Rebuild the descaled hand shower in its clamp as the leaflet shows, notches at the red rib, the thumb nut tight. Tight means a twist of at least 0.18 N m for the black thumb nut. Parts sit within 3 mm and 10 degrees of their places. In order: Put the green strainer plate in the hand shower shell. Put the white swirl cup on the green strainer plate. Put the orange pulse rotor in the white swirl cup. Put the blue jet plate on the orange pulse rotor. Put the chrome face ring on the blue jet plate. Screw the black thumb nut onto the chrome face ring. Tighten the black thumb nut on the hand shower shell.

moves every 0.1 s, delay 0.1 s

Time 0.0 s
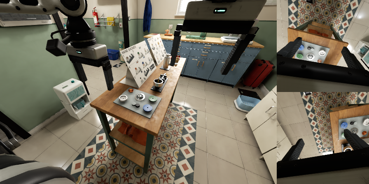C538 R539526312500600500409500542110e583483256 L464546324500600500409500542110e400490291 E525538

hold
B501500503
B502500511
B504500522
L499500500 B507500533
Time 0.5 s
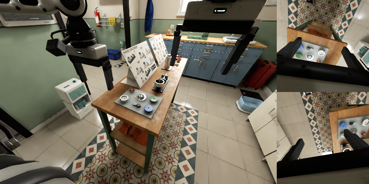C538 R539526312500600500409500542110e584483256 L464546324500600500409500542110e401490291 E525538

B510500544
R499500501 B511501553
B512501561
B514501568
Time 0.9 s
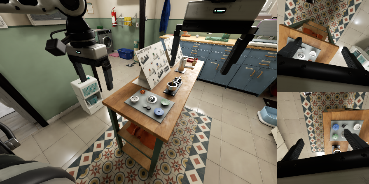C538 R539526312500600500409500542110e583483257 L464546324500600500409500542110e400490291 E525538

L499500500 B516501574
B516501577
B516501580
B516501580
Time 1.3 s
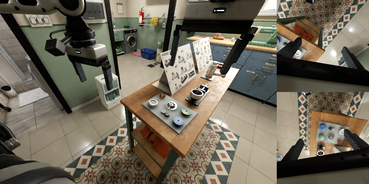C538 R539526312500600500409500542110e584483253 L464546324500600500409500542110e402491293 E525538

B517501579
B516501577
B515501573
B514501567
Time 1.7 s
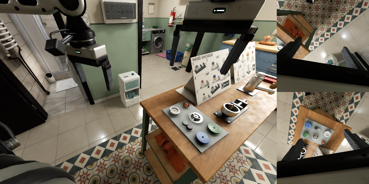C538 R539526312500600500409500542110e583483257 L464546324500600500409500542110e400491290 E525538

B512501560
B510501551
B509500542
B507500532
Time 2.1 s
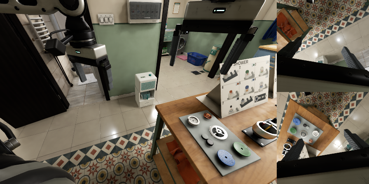C538 R539525312500600500409500542110e584483255 L464546324500600500409500542110e401491292 E525538

L501500500 B504500521
L501500500 B502500509
R501500499
hold
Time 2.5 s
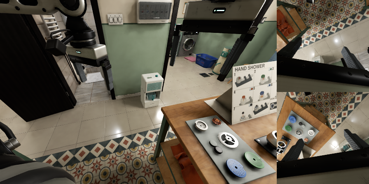C538 R539525312500600500409500542110e583483257 L464546324500600500409500542110e400491291 E525538

L501500500
hold
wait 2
E495500
E475502
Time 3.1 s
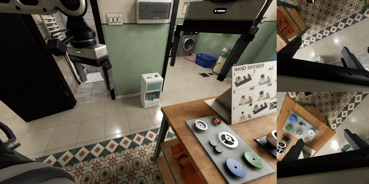C538 R539526312500600500409500542110e583483256 L464546324500600500409500542110e400490291 E525538

E444506
E409509
E382512
E367513
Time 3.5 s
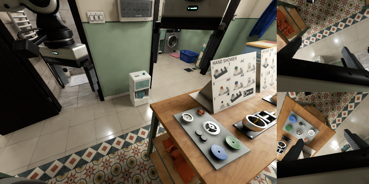C539 R523525318500600500403500524110e577482272 L447546316500600500403500524110e391490271 E514539

E369513
E386511
E416508
hold
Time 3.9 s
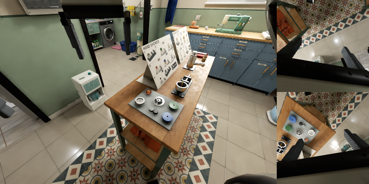C542 R474524317500600500405500470110e544481306 L410545276500600500405500470110e385489208 E483542

hold
hold
hold
hold
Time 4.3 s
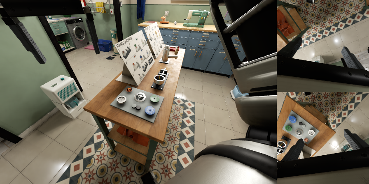C543 R460524312500600500411500455110e531481312 L404545260500600500411500455110e390489189 E473543

hold
hold
R511509512
R523518525
R532525535
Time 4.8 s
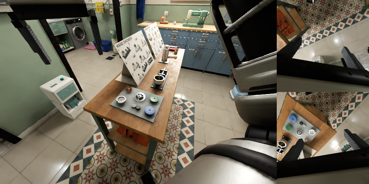C543 R463526315500600500411500455110e533482313 L404545260500600500411500455110e391489190 E473543

R536528538e536515517
R538530540e537517515
R538530541500501500500e536519513
R538530541e534521511
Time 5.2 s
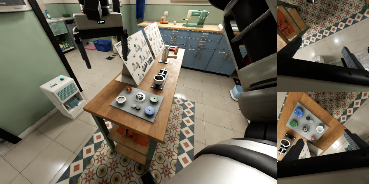C543 R478538331500600500411500455110e547489321 L404545260500600500411500455110e390489189 E473543

R538530540e531520508
R538530540e529520506
R538529541e526520505
R538530541e523518503
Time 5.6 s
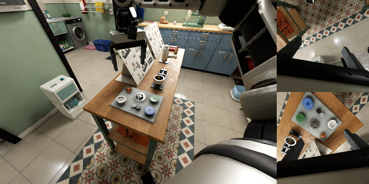C543 R494551348500600500411500455110e561497324 L404544260500600500411500455110e390489189 E473543

R538530541
R538530541
R538530541
R539530541
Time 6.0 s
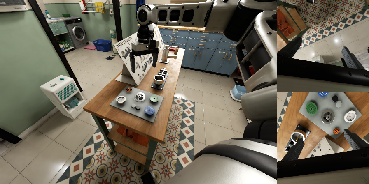C543 R511564366500600499411499455110e570506326 L404545260500600500411500455110e390489189 E473543

R538529540501501500500
R536528538e501513503
R532525535
R524519527
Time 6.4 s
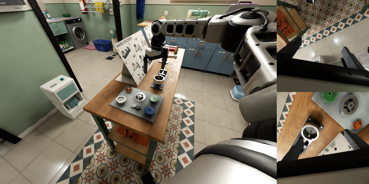C543 R527577383500600500410500456110e573514327 L404544260500600500411500455110e390489189 E473543

R517514518
R508506509
hold
hold
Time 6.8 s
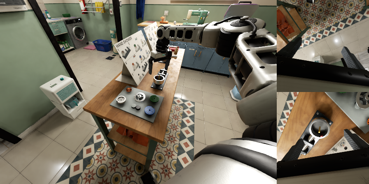C543 R533582389500600500410500456110e571518328 L404544260500600500411500455110e390489189 E473543

R499500500
R499501498500500500491
R497503486
R494505472500500500478
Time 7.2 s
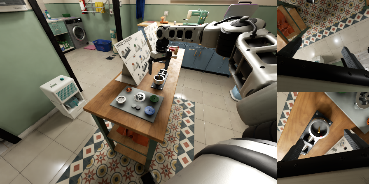C543 R533582388500600500410500456110e571518328 L404545260500600500411500455110e390489189 E473543

R492507459
R490508451500501500466
R490512448e521498490
R490517451499500500493e517499491
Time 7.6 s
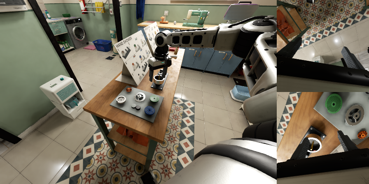C543 R529585370500600501410500457076e581517324 L404544260500600500411500455110e390489189 E473543

R492525459
R494531468
R496529480
R498522489
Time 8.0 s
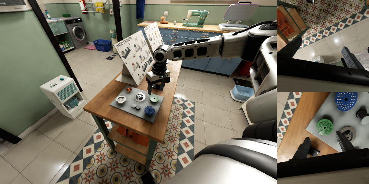C543 R526596354500600500410500456071e586519322 L404545260500600500411500455110e390489189 E473543

R499512496
hold
hold
hold
R500501500500514500500
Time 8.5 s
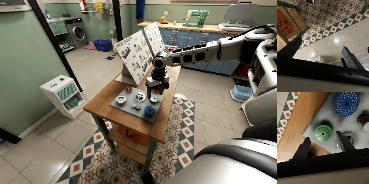C543 R525600353500600500410500456071e586521322 L404545260500600500411500455110e390489189 E473543

R499503500500527500500
R499508500500527500500e496499502
R500513500500521500500
R500512500500512500500
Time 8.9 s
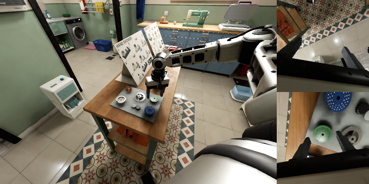C543 R525602353500600500401500483071e585521323 L404545260500600500411500455110e390489189 E473543

R500509500
R500505500
R500502500500500500480
hold
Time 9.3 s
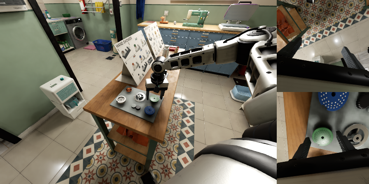C543 R525606353500600500400500494071e584522323 L404544260500600500411500455110e390488189 E473543

hold
R500500500500500500492
R500497500500499500500
R500481501500494500500
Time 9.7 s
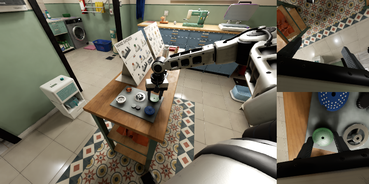C543 R525606353500600500400500494055e584522324 L404544260500600500411500455110e390488189 E473543

R501463504501487500504
R504453514500474500500
R508454525500462500500
R512469539500456500500e494491502
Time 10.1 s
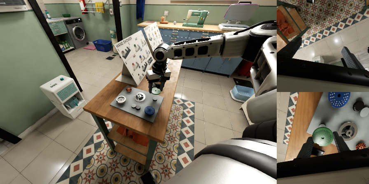C543 R526590357500600500406500467055e587519322 L404544260500600500411500455110e390489189 E473543

R515487549500455499500
R515498554500456499500
R515502554500457500500
R514503545501464500500
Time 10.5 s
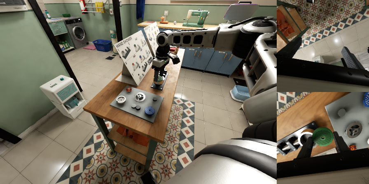C543 R532585377500600499445499417055e582518324 L404545260500600500411500455110e390489189 E473543

R510504532501474500500
R505502519501485499500
R502501508501494499500
hold
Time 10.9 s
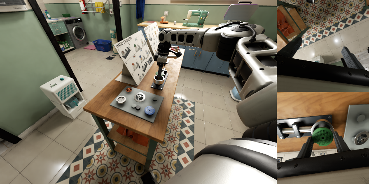C543 R536586389500600499475499403055e573521328 L404545260500600500411500455110e390489189 E473543

hold
hold
R499502500500499500500
R499504500
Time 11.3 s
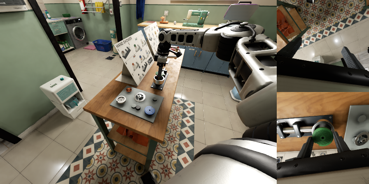C543 R536586389500600500475500403055e573521328 L404545260500600500411500455110e390489189 E473543

R499505500500499500500
R500505500
R500505500
R500505500
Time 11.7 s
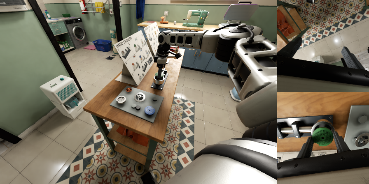C543 R536588389500600500476500403055e573522328 L404545260500600500411500455110e390489189 E473543

R500505500e499499500
R500506500e499500500
R500506500
R500506500
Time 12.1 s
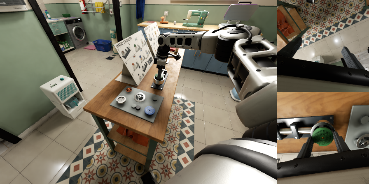C543 R536590389500600500477500403055e572522329 L404545260500600500411500455110e390488189 E473543

R500505500
R500505500
R500504500
R500502500500500500515
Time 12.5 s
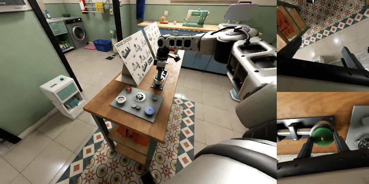C543 R536592389500600500477500403055e572523329 L404544260500600500411500455110e390488189 E473543

hold
hold
hold
R495483497
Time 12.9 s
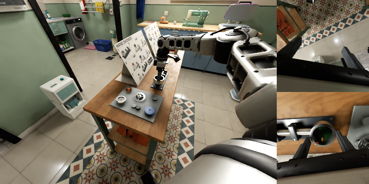C543 R536593389500600500477500403070e572523329 L404544260500600500411500455110e390488189 E473543

R487469492500499500500
R471475480500497500500e499483498
R455493469500495500500
R447502465500494500500
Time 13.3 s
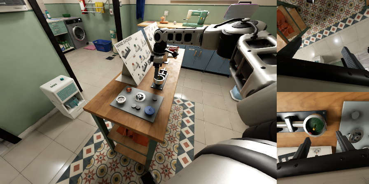C543 R527584383500600500479500402070e572519328 L404544260500600500411500455110e390488189 E473543

R446503464500494500500
R445504464500495500500e476495505
R445504464499495501500e471494505
R446504464499494501500e469496504
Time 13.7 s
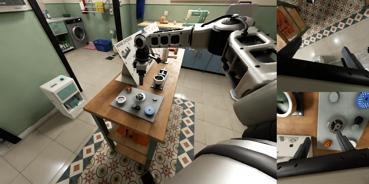C543 R504586368501600501487501401070e565517330 L404545260500600500411500455110e390489189 E473543

R447506465500494500500e464501504
R451516468500495500500e462505503
R458525472500495500500
R473529481500496501500
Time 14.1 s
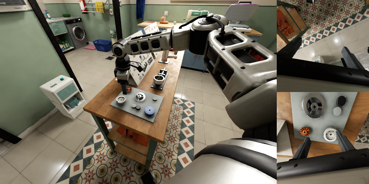C543 R482590354501600500495500400070e550517331 L404545260500600500411500455110e391488189 E473543

R485525490500498501500
R495515497
hold
R500500500
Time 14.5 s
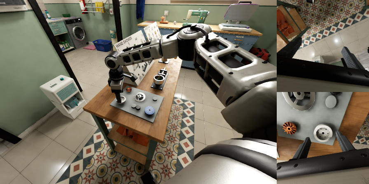C543 R476599350500600500498500400070e542522332 L404544260500600500411500455110e391488189 E473543

hold
R500502500
R500508500
R500515500
R500515500
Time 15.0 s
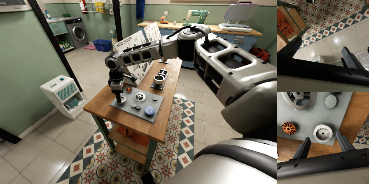C543 R476600350500600500498500400070e542522332 L404544260500600500411500455110e390489189 E473543

R500510500
R500505500
R500502500500500500480
R500500500
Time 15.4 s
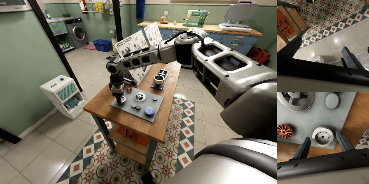C543 R476605350500600500498500400070e541525332 L404544260500600500411500455110e390489189 E473543

hold
hold
R500497500
R501483501500506500493e503487499
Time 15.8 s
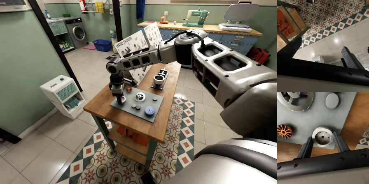C543 R476605350500600500498500400055e541525332 L404544260500600500411500455110e390489189 E473543

R504467503500515500500
R510455507500528500500
R518453512499538500500
R532465520499542500500e527480497
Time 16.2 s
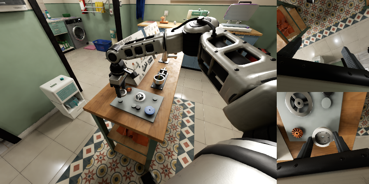C543 R479590352500600501469500405055e545518331 L404544260500600500411500455110e391488189 E473543

R543481528500541500500e532487497
R548494532500538500500e533496497
R549500533500536500500e530502497
R550502533500534499500e528504496
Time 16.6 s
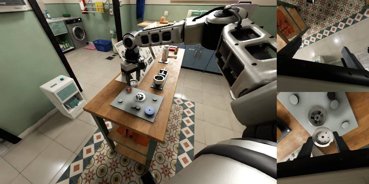C543 R497583363500600500421500438055e558512330 L404544260500600500411500455110e390488189 E473543

R550501533500533499500e524504496
R550502533500534500500e521504496
R549503533500534500500e517505496
R546502531500531500500e511505498
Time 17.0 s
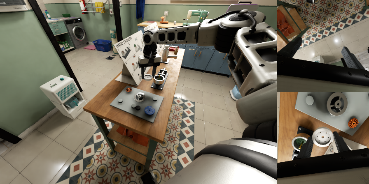C543 R518584378500600500401500485055e568514329 L404545260500600500411500455110e390489189 E473543

R541502527500527500500
R532501521501521499500
R522501514501515499500
R511500507
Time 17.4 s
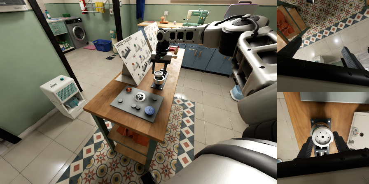C543 R534584388500600500402500521055e572517328 L404544260500600500411500455110e390489189 E473543

R503500502500502500500
hold
hold
R500500500
hold
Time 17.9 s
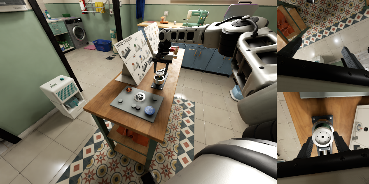C543 R536584389500600500403500525055e572517328 L404544260500600500411500455110e390488189 E473543

R500502500500501500500
R500504500500502500500
R500505500
R500505500
R500506500
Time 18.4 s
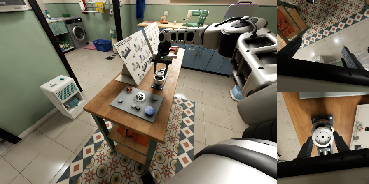C543 R536585389500600500404500527055e572518328 L404544260500600500411500455110e390488189 E473543

R500506500
R499505500
R499505500
R500505500
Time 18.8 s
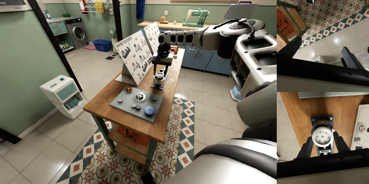C543 R536588389500600500404500527055e572519328 L404544260500600500411500455110e390488189 E473543

R500506500
R500506500
R500506500
R500505500
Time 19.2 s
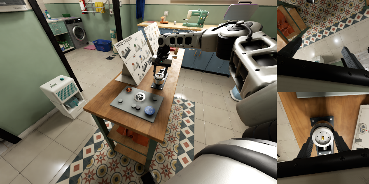C543 R536590389500600500404500527055e572520329 L404544260500600500411500455110e390488189 E473543

R500504500
R500503500
R500502500500500500515
hold
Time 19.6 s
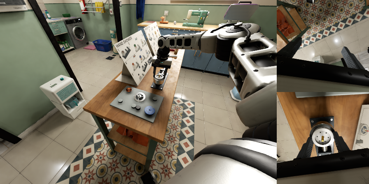C543 R536592389500600500404500527055e572521329 L404544260500600500411500455110e390488189 E473543

hold
hold
hold
hold
R495484499e498489499
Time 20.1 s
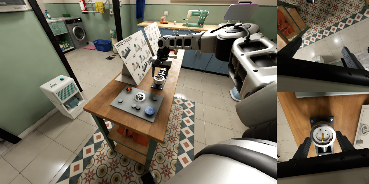C543 R536593389500600500404500527070e572521329 L404544260500600500411500455110e390488189 E473543

R488470496500500500495
R469475490
R451493484500500500495
R441502482
